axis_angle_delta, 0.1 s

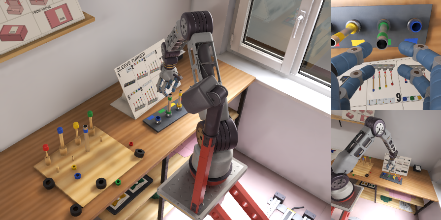R 732 -321 183, 0 -1 -100, 9 100 0, 34, tips 18 -25 146, 18 25 146, -18 25 146, -18 -24 146. Base. Camera -217 962 1425, 45 -61 -65, -77 -64 6

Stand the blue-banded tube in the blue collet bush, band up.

position: 1.0 3.8 2.8; rotation: 0.30 0.91 0.28 0.1; gripper: 3.5; thumb: 0.0 0.0 0.0; index: 0.0 0.0 0.0; middle: 0.0 0.0 0.0; ring: 0.0 -0.2 0.0
base: 0.0 0.0 0.0
